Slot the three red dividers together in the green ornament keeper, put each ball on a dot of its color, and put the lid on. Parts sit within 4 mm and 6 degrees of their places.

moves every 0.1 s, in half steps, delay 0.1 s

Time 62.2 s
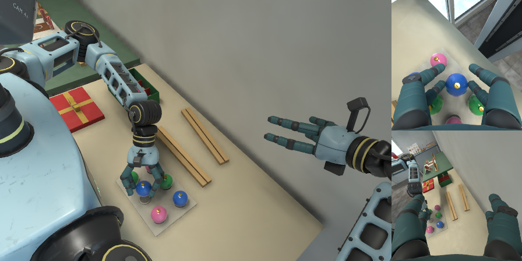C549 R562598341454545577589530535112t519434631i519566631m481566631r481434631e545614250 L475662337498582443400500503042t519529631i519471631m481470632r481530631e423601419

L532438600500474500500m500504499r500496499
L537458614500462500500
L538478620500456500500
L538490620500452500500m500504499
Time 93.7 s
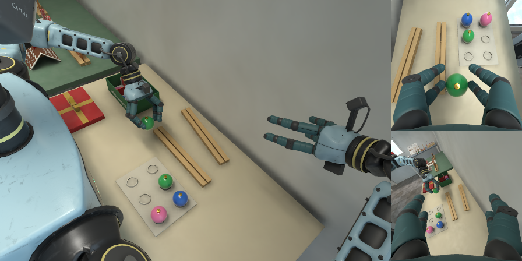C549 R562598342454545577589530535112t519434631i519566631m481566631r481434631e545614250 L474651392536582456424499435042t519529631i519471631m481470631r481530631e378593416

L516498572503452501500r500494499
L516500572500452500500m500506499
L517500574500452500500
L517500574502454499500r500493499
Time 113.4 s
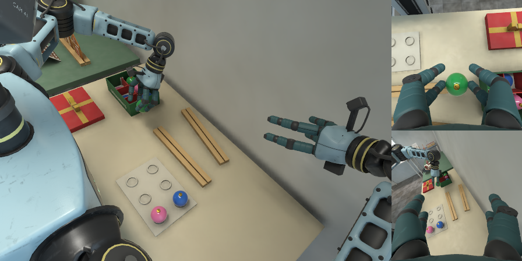C549 R562598341454545577589530535112t519434631i519566631m481566631r481434631e545614250 L462651412462588470439501579042t519529631i519472631m481471631r481529631e409584422

L477500538503452501500r500492499
L475500539501452502500
L475500539500454500500
L475500539500452500500
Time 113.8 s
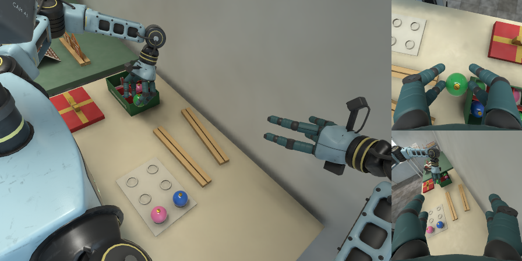C549 R562598342454545577589530535112t519434631i519566631m481566631r481434631e545614250 L458651419472588461419500558042t519529631i519472631m481471631r481529631e402585422

L477500538500452500500
L477502538500452500500m500507499
L476504541502454499500
L473506545502456499500
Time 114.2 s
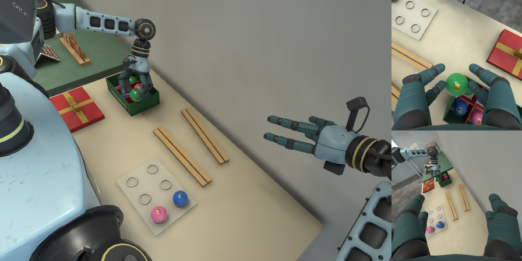C549 R562598342454545577589530535112t519434631i519566631m481566631r481434631e545614250 L455652426484588454406500533042t519529631i519472631m481471631r481529631e396586421

L470510551500460500500
L470516551500470500500m500508499
L476522541501482502500
L484520526
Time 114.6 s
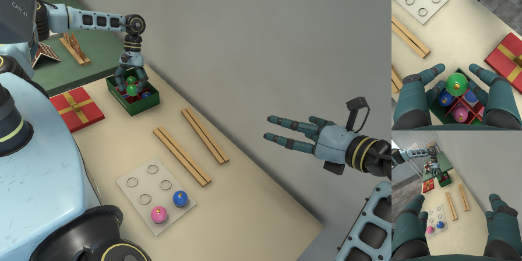C549 R562598342454545577589530535112t519434631i519566631m481566631r481434631e545614250 L451654435495587452401500512042t519529631i519472631m481471631r481529631e391588420

Lr500492498
L496506502
hold
hold
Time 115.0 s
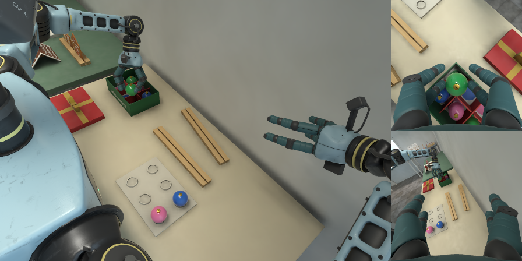C549 R562598342454545577589530535112t519434631i519566631m481566631r481434631e545614250 L449656437495588452400500510042t519529631i519472631m481471631r481529631e391589420

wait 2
Lm500509499
hold
Lr500492499
Lm500509498
hold
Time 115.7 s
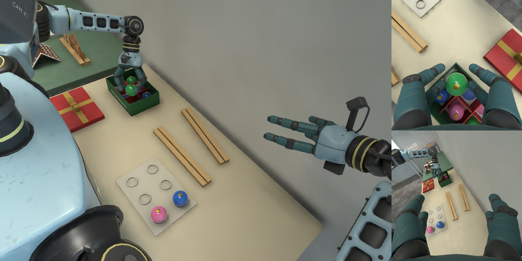C549 R562598342454545577589530535112t519434631i519566631m481566631r481434631e545614250 L449656437495588452400500510042t519529631i519472631m481471632r481529631e391589420

hold
hold
L500498496
hold
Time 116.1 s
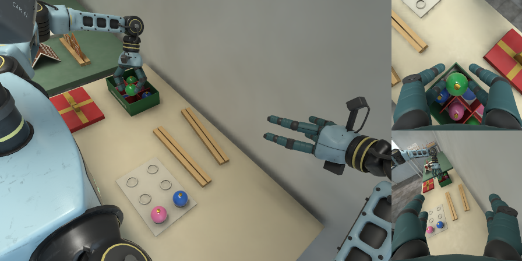C549 R562598342454545577589530535112t519434631i519566631m481566631r481434631e545614250 L449656437495588452400500510042t519529631i519472631m481471631r481529631e391589420

hold
Lr500491498
hold
L499498498
hold
Lr500491498
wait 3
L501516497r500491498
L501534497
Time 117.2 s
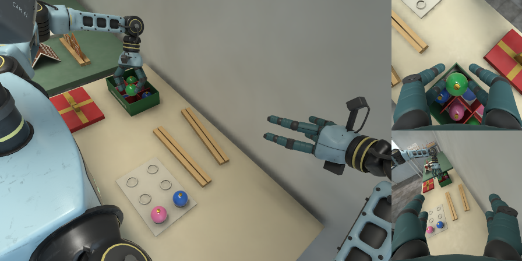C549 R562598342454545577589530535112t519434631i519566631m481566631r481434631e545614250 L450656437495588452400500510042t519529631i519472631m481471631r481529631e391589420

L499550498
L500556500501498497500
L497552499
L499542498
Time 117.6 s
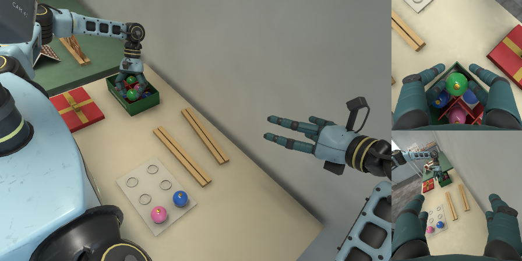C549 R562598342454545577589530535112t519434631i519566631m481566631r481434631e545614250 L450663437495588452400500510042t519529631i519472631m481471631r481529631e393591421

L498524496r500490498
L499510498m500509498
hold
hold
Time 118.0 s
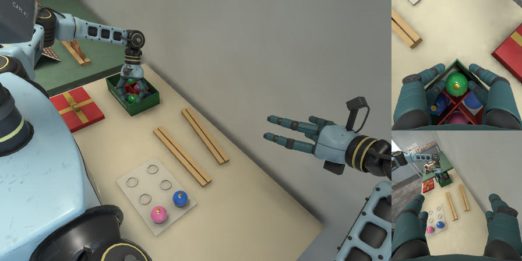C549 R562598342454545577589530535112t519434631i519566631m481566631r481434631e545614250 L450669437496588452400501509042t519529631i519472631m481471631r481529631e394592421

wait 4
Lm500509497
hold
hold
Lm500509498
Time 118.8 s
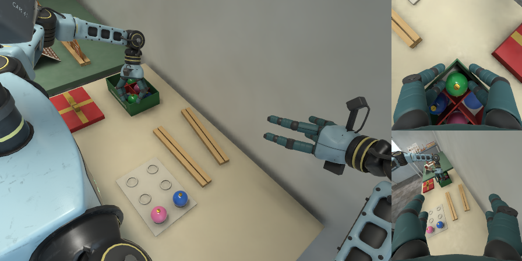C549 R562598342454545577589530535112t519434631i519566631m481566631r481434631e545614250 L450669437496588452400501509042t519529631i519472631m481471630r481529631e394592421

Lt500506500i500493500m500502499r500498499
Lm500500499r500499499
Lm500499500r500500499
Lm500499500r500501500
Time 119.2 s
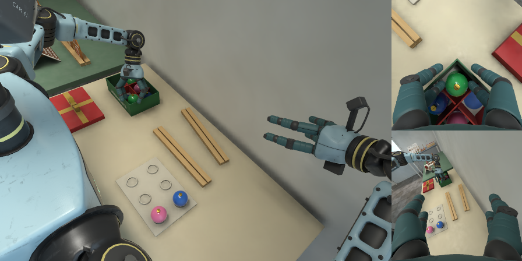C549 R562598342454545577589530535112t519434631i519566631m481566631r481434631e545614250 L450669437496588452400501509051t519534631i519467631m481470630r481530631e394592421

Lm500498501r500502500
Lm500498500r500502500
L499496498m500497501r500504501
L500494500m500497501
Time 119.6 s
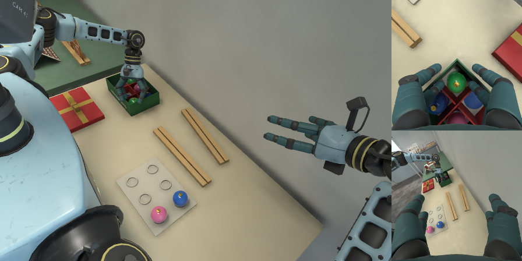C549 R562598342454545577589530535112t519434631i519566631m481566631r481434631e545614250 L450669437496588452400501509054t519535631i519465631m481468631r481531631e394592421

L499490503r500503501
L500486504m500498500r500502500
L499480507
L499474507
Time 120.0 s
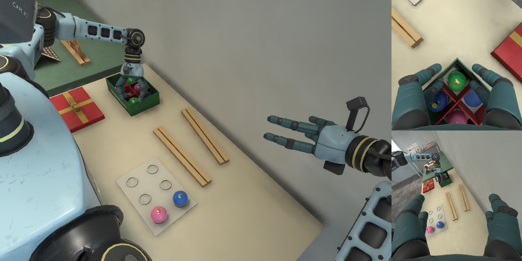C549 R562598342454545577589530535112t519434631i519566631m481566631r481434631e545614250 L450668438496588452400501509054t519535631i519465631m481465631r481535631e394592421

L498476505
L499484503
hold
hold
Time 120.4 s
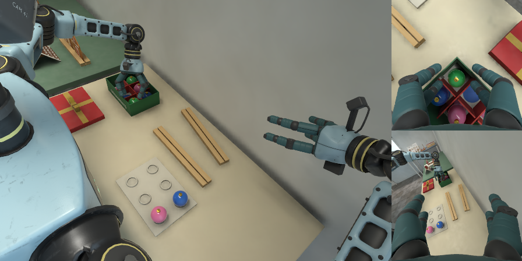C549 R562598342454545577589530535112t519434631i519566631m481566631r481434631e545614250 L450664439496588452400501509054t519535631i519465631m481465631r481535631e394591421

hold
L505482497
L515466495t500501500i500499500r500501500
L538460483500502500500
L563464469500504500500
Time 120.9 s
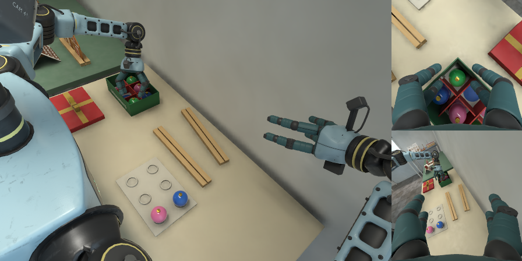C549 R562598342454545577589530535112t519434631i519566631m481566631r481434631e545614250 L451662439496588452400501509054t519535631i519465631m481465631r481535631e394591421

L588474452
L605482441500506500500e574490505
L614490432500506500500e585492504
L615494427500506500500e594494500
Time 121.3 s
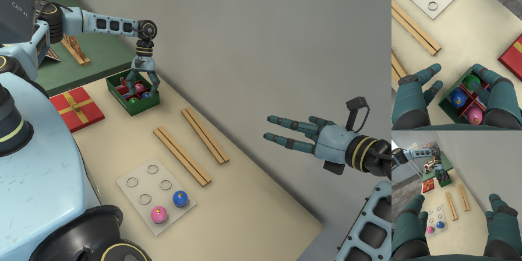C549 R562598342454546577589530535112t519434631i519566631m481566631r481434631e545614250 L464657432495588452401500511055t519536631i519464631m481465631r481536631e402589422

L613496421500506500500
L609498414500506500500
L603498406499506498500
L595498399499506498500
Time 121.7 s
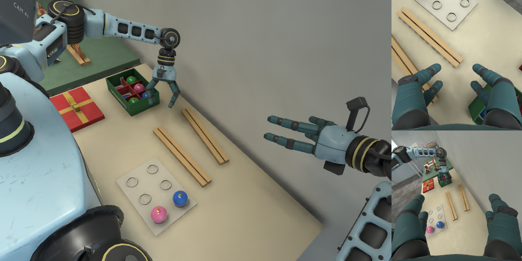C549 R562598342454546577589530535112t519434631i519566631m481566631r481434631e545614250 L484656419492588453401499516055t519536631i519464631m481465631r481536631e417588421

L581500390499508498500
L571500382
L556498376499506498500
L545498370499506498500
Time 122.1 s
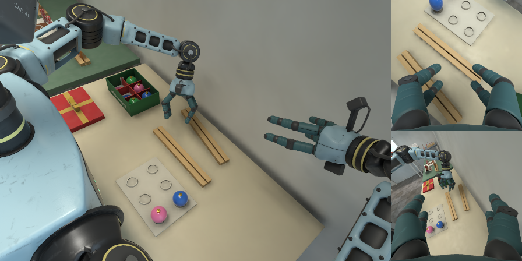C549 R562598341454545577589530535112t519434631i519566631m481566631r481434631e545614250 L499656401490588453402499520056t519536631i519464631m481465631r481536631e430589418

L529498365499508498500e547488479
L516498362499508498500e555454470
L506498360499508498500e559418457
L498500362e564408445
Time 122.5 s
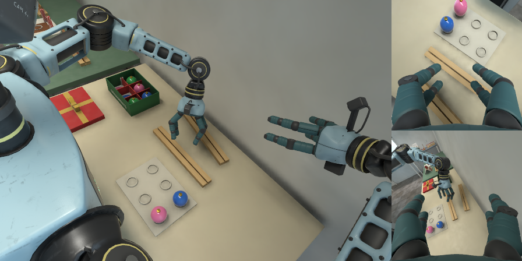C549 R562598341454545577589530535112t519434631i519566631m481566631r481434631e545613250 L505656378488588454403499524056t519536631i519464631m481465631r481536631e439586414

L495502369500504500500e564414435
L492506377500504500500e562432431
L493510392500504500500e555452435
L493514410499504498500e546470444
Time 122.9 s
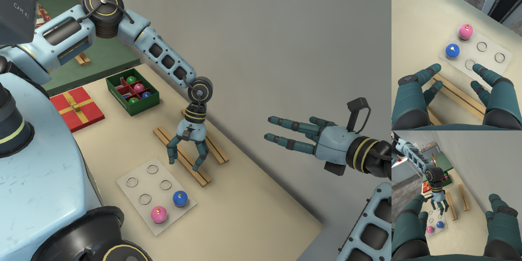C549 R562598341454545577589530535112t519434631i519566631m481566631r481434631e545614250 L505657354486588454404499528056t519536631i519464631m481465631r481536631e450571403

L494516434e534484456
L494518456499502498500e525496470
L495512476
hold
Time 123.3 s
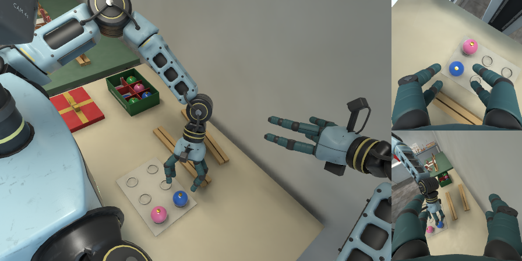C549 R562598341454545577589530535112t519434631i519566631m481566631r481434631e545614250 L504660341485588455404499530056t519536631i519464631m481465631r481536631e456567395

hold
hold
hold
hold
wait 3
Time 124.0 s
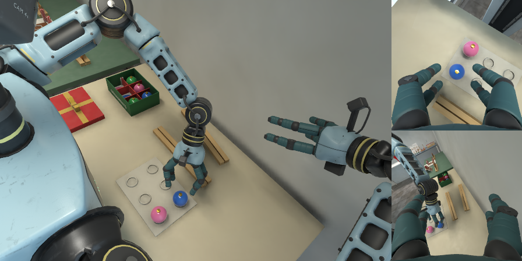C549 R562598341454545577589530535112t519434631i519566631m481566631r481434631e545614250 L504661340486588454405500530056t519536631i519464631m481465631r481536631e457567394

L496500502
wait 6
L494516492
L492536484
L488552477
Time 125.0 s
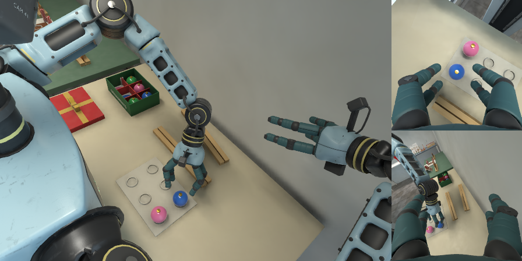C549 R562598341454545577589530535112t519434631i519566631m481566631r481434631e545614250 L503662339485588454405500530056t519536631i519464631m481465631r481536631e457567394

L488558472
L489550474
L490540480
L494522487
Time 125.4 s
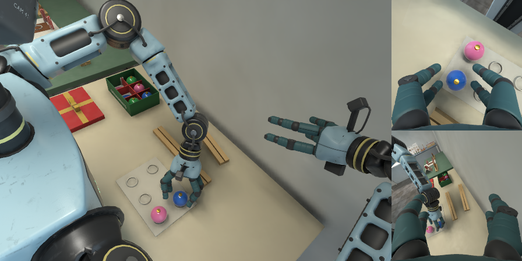C549 R562598341454545577589530535112t519434631i519566631m481566631r481434631e545614250 L502671335485588454405499530056t519536631i519464631m481465631r481536631e461572392

hold
hold
Lt500495500i500505500m500505500r500495500
hold
Lt500495500i500505500m500505500r500495500
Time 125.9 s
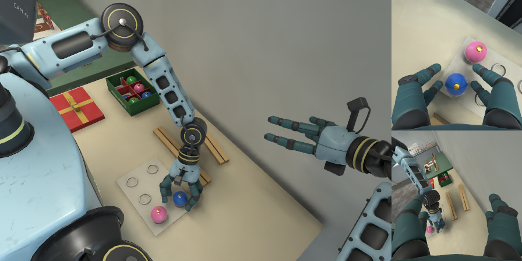C549 R562598341454545577589530535112t519434631i519566631m481566631r481434631e545614250 L501674334485588454405500530054t519535631i519465631m481465631r481535631e462574391

Lt500499500i500502500m500502500r500498500
Lt500496499i500506499m500506499r500494499
Lt500499500i500501500m500501500r500499500
Lt500496499i500505499m500505499r500494499
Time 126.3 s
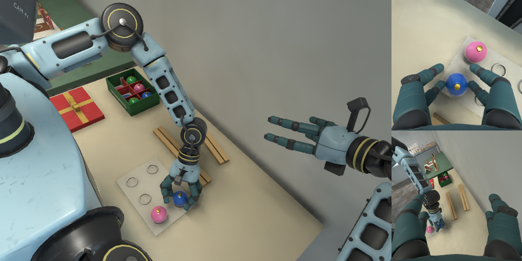C549 R562598341454545577589530535112t519434631i519566631m481566631r481434631e545614250 L501673334486588454405500530043t519530631i519471631m481470631r481530631e462574391

Lt500499500i500500501m500501500r500499500
Lr500498500
Lt500501500i500499500m500502500
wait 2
L497480499r500497500
L498460501m500503500e492470497
L498432505e482450500
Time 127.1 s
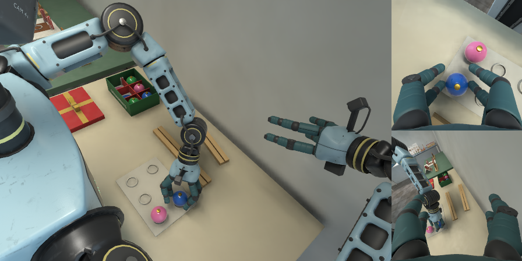C549 R562598341454545577589530535112t519434631i519566631m481566631r481434631e545614250 L501673334486588454405500530041t519529631i519471631m481470631r481530631e462573391

L496416515r500497499e473442504
L498410546498504501500e461448520
L498418577498510501500r500496499e453464532
L498436608498520501500m500504499e456488542
